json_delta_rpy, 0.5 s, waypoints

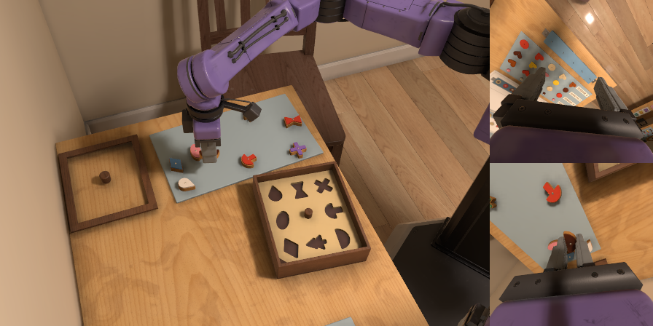R 439 -586 876, 0 0 -100, 76 65 0, 21. L 581 4 1028, 0 0 -100, 0 100 0, 94. Base. Camera 921 -141 1694, -49 -36 -80, -59 80 0

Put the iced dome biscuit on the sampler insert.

{"right": {"position": {"x": -3.9, "y": 102.3, "z": 20.2}, "rotation": {"roll": 0.4, "pitch": 0.1, "yaw": 33.4}, "grip": 0.17}, "left": {"position": {"x": -0.2, "y": 0.4, "z": 0.1}}, "base": {"forward": 0.2, "left": 0.0, "turn_left": 0.0}}
